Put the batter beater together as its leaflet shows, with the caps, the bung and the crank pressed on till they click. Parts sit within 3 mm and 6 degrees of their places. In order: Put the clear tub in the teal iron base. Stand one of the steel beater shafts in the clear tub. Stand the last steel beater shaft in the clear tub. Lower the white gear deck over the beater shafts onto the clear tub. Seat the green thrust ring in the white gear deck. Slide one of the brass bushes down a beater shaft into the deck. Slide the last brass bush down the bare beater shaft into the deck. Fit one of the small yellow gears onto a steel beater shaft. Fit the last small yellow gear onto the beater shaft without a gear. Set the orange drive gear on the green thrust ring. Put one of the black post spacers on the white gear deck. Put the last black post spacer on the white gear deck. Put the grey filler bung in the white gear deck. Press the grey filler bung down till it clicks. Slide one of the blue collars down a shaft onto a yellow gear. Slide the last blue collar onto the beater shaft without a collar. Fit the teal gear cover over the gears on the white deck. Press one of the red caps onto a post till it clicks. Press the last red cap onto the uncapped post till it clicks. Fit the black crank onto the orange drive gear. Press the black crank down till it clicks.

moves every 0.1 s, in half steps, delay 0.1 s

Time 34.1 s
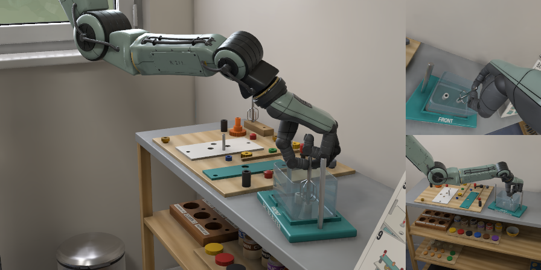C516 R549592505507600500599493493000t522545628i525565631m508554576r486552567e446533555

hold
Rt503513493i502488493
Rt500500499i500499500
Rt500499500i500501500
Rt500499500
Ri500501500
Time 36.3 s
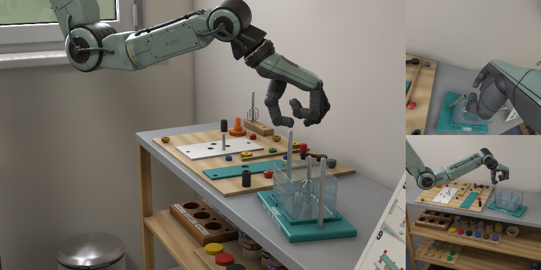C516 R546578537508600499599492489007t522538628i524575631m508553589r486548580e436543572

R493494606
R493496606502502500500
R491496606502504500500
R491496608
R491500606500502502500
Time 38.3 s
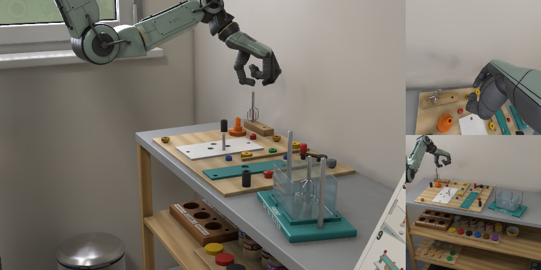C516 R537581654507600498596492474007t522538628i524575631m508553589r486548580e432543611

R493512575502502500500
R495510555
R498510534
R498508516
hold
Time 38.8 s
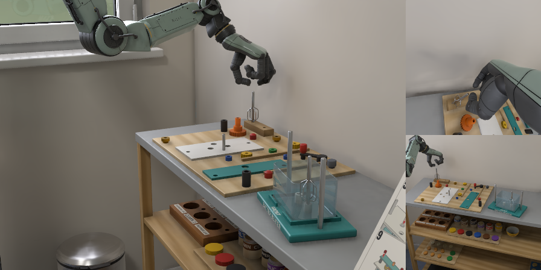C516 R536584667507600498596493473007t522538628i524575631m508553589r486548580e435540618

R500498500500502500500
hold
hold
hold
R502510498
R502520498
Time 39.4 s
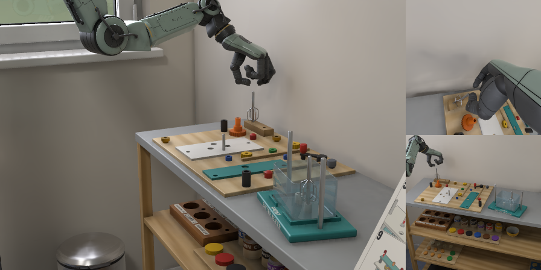C516 R536584667507600498596493472007t522538628i524575631m508553589r486548580e435540618

R502534498
R502544500
R500538500
R500524500
R500512500
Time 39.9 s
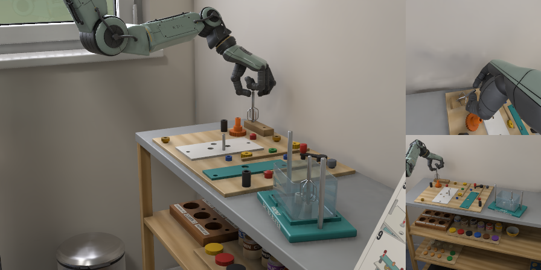C516 R536593667507600498596493472007t522538628i524575631m508553589r486548580e435540618

hold
hold
Rt500501500i500498500
Rt500504500i500495500
Ri501495500
Rt500504500i501495500
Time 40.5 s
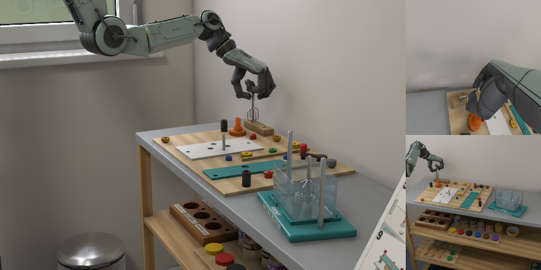C516 R536595667507600498596493472003t522540629i524572631m508553589r486548580e435540618

Ri501495500
Rt500503500i500495500
Rt500503500i500495500
Rt501508496i501492495m500500499r500500498
Rt503517490i504484489m500500496r500500496
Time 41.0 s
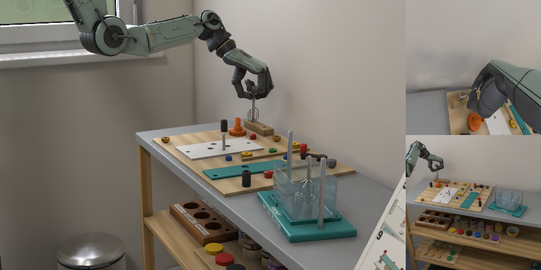C516 R536594667507600498596493472000t522543629i525566632m508553589r486548580e435540618

Rt504524484i505478483
Ri505479484m500500496r500500496
Rt504525485i505477484m500500496r500500497
Rm500500496r500500497
Rm500500496r500501497
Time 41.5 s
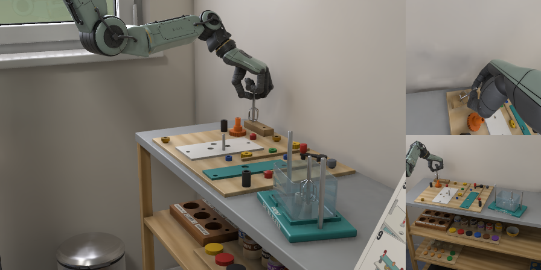C516 R536595667507600498596493472000t522545628i525565631m508553583r486548574e435540618

hold
R500498498t505525484i505477483m500500496r500501497
R500490498
R498480500m500501497r500501497
R500466500
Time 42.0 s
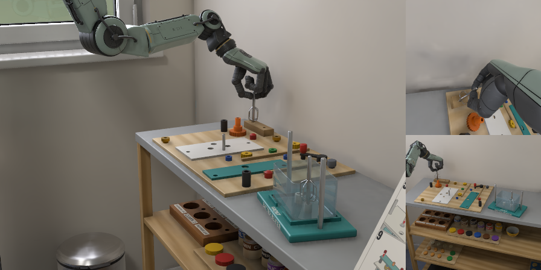C516 R536593667507600498596493472000t522545629i525565631m508553577r486550570e435540617

R500458496
R500464482r500501499
R497472462500498502500
R496472438
R496472418500496500500
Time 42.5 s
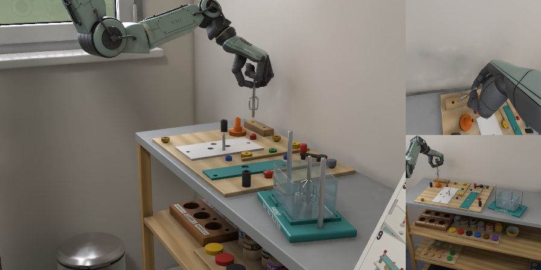C516 R536584661507600498596493473000t522545629i525565631m508554576r486551568e433542613

R496470404
R497470396500496500500
R499472393
R499472395498496500500
R501472395498496500500
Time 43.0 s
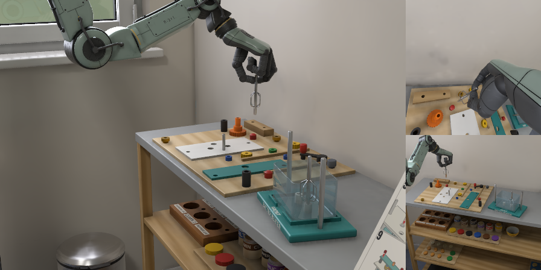C516 R535576634507600499597493477000t522545629i525565631m508554576r486551567e426547600

R501474393498496500500
R503474393
R503476393500496502500
R505476393
R507476392498496500500
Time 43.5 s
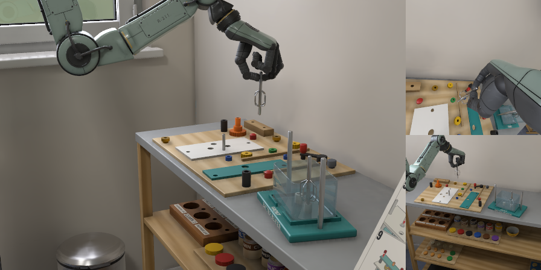C516 R535568604507600500598494481000t522545629i525565631m508554576r486551567e423548592

R509476394
R509476394498496500500
R509478392500496500500
R509480392500498500500
R513480394498498500500
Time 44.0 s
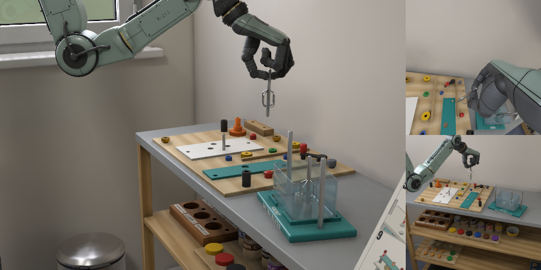C516 R538562574507600500599493485000t522545629i525565631m508554576r486551567e429546584

R513478394498496500500
R513480394498496500500
R515482391500496498500
R517484391
R517486393498498500500
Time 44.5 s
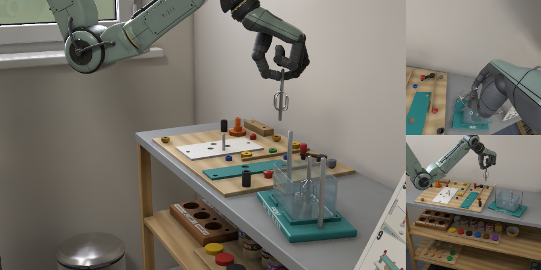C516 R542557544507600500599493489000t522545629i525565631m508554576r486551567e438542572

R518490399498496500500
R517494409
R513500428498498500500
R508510449
R505526473
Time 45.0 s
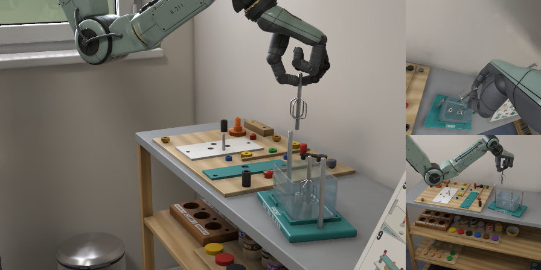C516 R546556520506600499599494492000t522545629i525565631m508554576r486551567e446535560

R503542492500500498500
R500566502
R498582502
R498582502
R500570502
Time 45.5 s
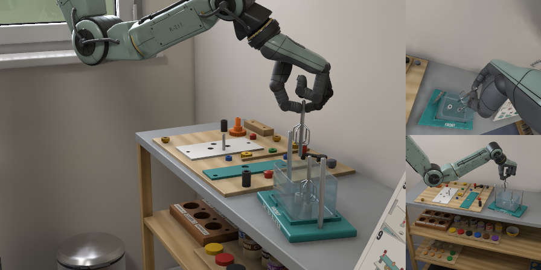C516 R547572518506600500599494492000t522545629i525565631m508554576r486551567e442537562

R500550502
R498530502
R498514500
hold
hold
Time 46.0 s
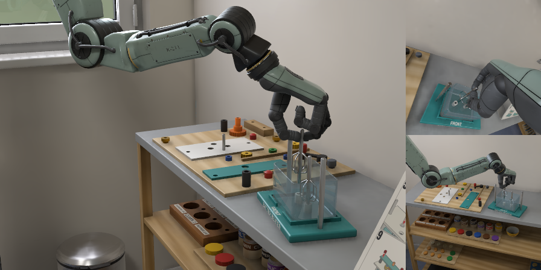C516 R547582518507600499599493492000t522545629i525565631m508554576r486551567e441538562

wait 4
R500500502
R500504502
R500508500500500498500
R500510500
R498510500
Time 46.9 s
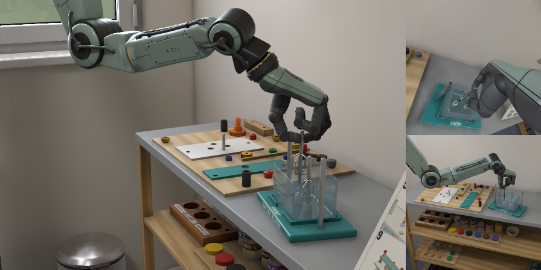C516 R547584518508600499599492492000t522545629i525565631m508554576r486551567e440539563

R500508502
R500510502500500498500
R500510500
R498508500
R500506500
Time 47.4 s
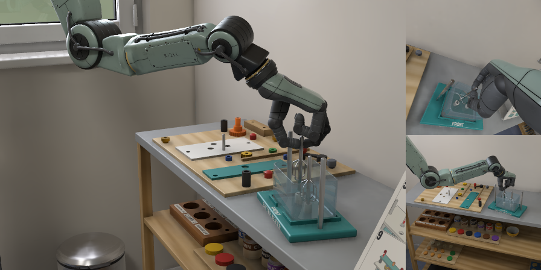C516 R547586518509600499599491492000t522545629i525565631m508554576r486551567e440539563

R500506500
R500504500
R500506500
R498506500
R498506500
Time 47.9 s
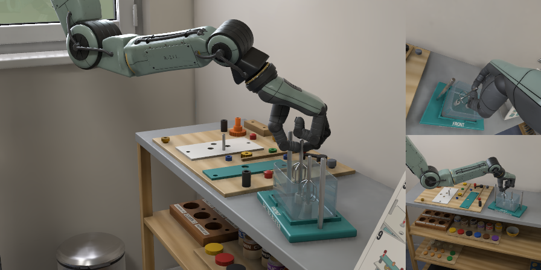C516 R547588518509600499599491492000t522545629i525565631m508554576r486551567e440539563

R500506500
R500508500
R500508500
R500510500
R500510500
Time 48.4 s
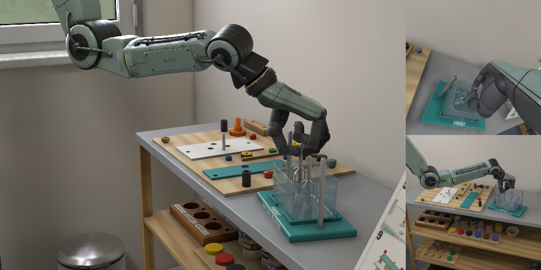C516 R547590518509600499599491492000t522545629i525565631m508554576r486551567e439539563

R500508502
R500506502
R500506500
hold
hold
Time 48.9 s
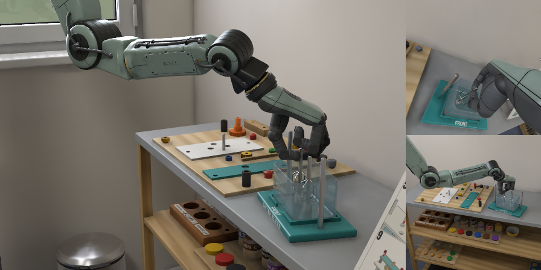C516 R547592518509600499599491492000t522545628i525565631m508554576r486551567e439539563

hold
Rt503513493i502487493
Rt500500501i500499500
Rt500499500i499500500
Ri496501500
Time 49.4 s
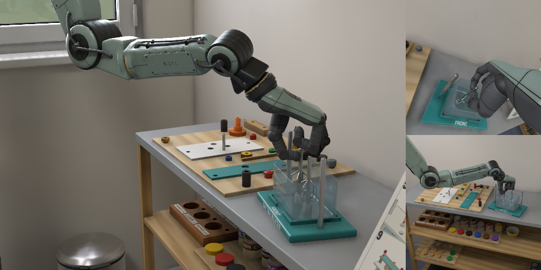C516 R547592518509600499599491492000t521543629i526566631m508554576r486551567e439539563

Rt501499499i499501499
Ri499502499
Rt501495500i499505500m500500501r500500501
Rt501492500i498510500m500499506r500498506
Rt500494500i498507500m500500507r500499506
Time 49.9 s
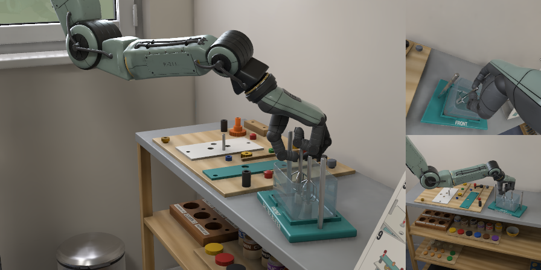C516 R547592518509600499599491492005t522538628i524572631m508553578r486551569e439539563

Rt500499500i499503500m500500507r500499506
R500494500m500500507r500499506
R500484500r500499505
R499470504500502500500r500499504
R496454513500504500500m499500502
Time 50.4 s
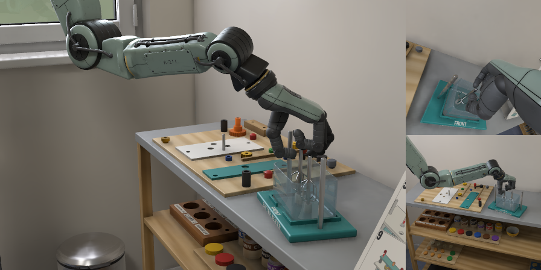C516 R547589518509600499599491491008t522537628i524575631m508553588r486549579e439539563

R488450532500512502500
R479454557500522502500
R471468576500530502500
R465482589500534504500
R463496595500536504500
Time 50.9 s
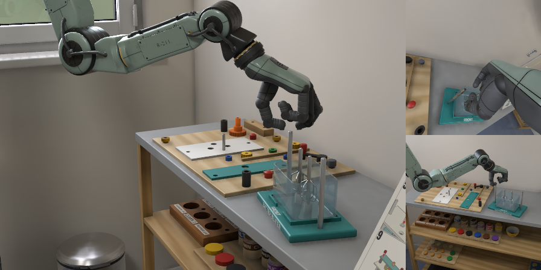C516 R540578534507600498595493470008t522537628i524575631m507553589r486548579e430545575

R464506597500538504500
R464512597502538504500
R463516595502538504500
R463520595502538504500
R464524597502538504500
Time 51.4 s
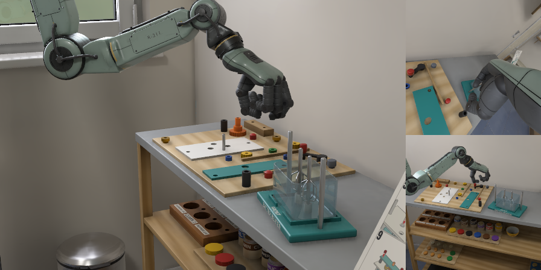C516 R531581558504600497580495441008t522537628i524575631m507553589r486548579e420548585

R464528597502538504500
R464530597502538504500
R464532597502538504500
R464534597502536504500
R463538595502536504500
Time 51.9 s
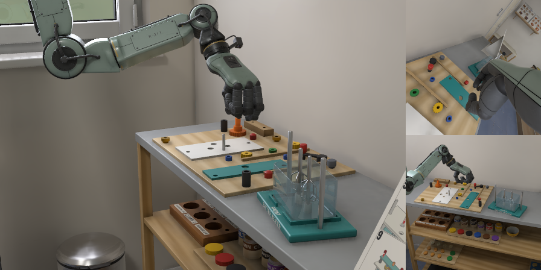C516 R520589587502600498551497414008t522537628i524575631m507553589r486548580e417549593

R463540593502538504500
R468538587504534503500
R473536572504526501500
R480530551502520502500
R488522530502512504500
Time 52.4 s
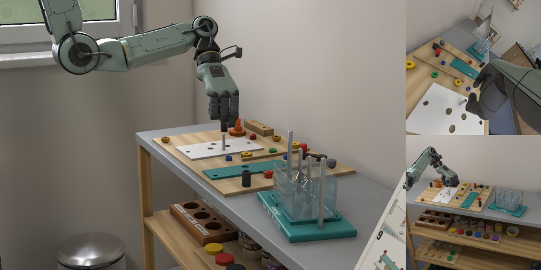C516 R511599608501600499525499403008t522537628i524575631m507553589r486548580e422548599

R494512515502506502500
R499506506
hold
R500500500
hold
hold
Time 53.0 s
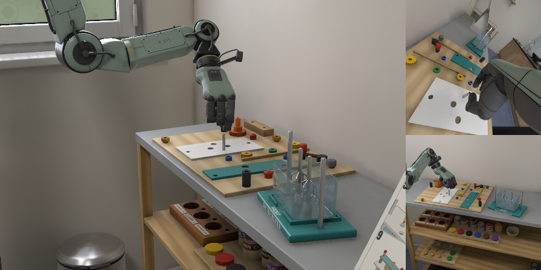C516 R511601610500600500522500402008t522537628i524575631m507553589r486548580e422547600

R500508500
R498518500
R498528498
R498536498
R500530500
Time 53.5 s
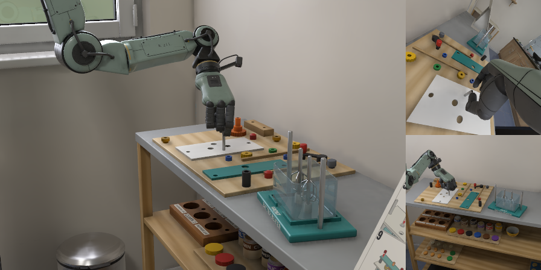C516 R510607610500600500522500402008t522537628i524575631m507553589r486548580e422547600

R500520500
R500510500
hold
hold
Rt500501500i500498500
Rt500504500i501495500
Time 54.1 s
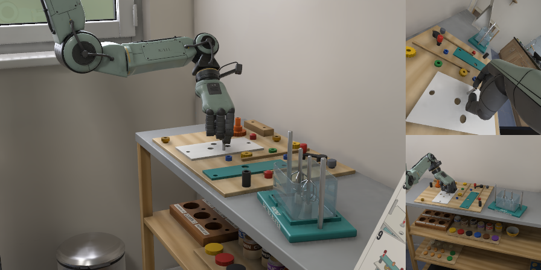C516 R510610610500600500522500402007t522537628i524575631m507553589r486548580e422547600

Ri501495500
Ri501494500
Rt500502500i500494500
Rt500502500i500494500
Rt500503500i500499499
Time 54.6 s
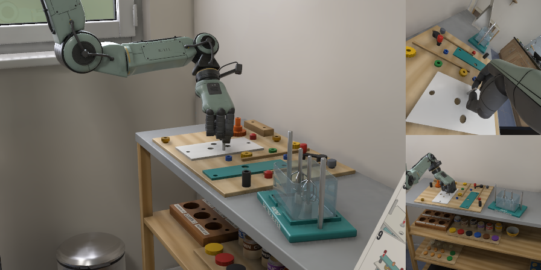C516 R510609610500600500522500402000t522542629i524567632m507553589r486548580e422547600

Rt500504500
Rt500501499i501496498
Rt500503497i501493497m500500497r500500497
Rt501506496i502490495m501500496r500500496
Rt501508496
Rm500500496r500500497
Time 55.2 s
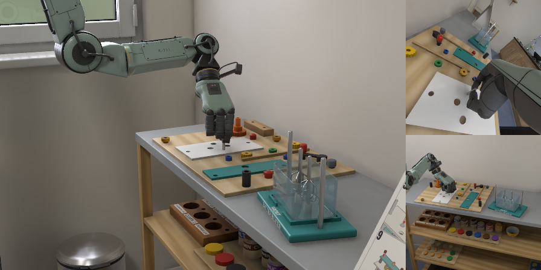C516 R510610610500600500522500402000t522543628i525565630m508553586r486548576e422547600

Ri501492496m500500496r500500497
Rm500500496r500500497
Rm500500496r500501497
Rt502508496m500500496r500501497
R500498500
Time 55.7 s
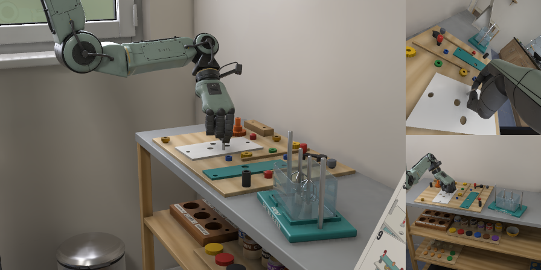C516 R510610610500600500522500402000t522543628i525564630m508553579r486549571e422547600

R500490498m500500497r500501497
R503480494500498502500
R511470478500492502500m500501498r500501498
R519462459500484500500
R525452441500476500500
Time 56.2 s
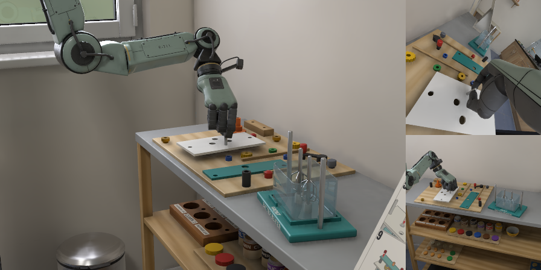C516 R512605606500600500526500404000t523543628i525564630m508554576r486551568e422548599

R531446428500472500500
R536444419500470500500
R540444416500466500500
R540446415498466500500
R540450415498466500500
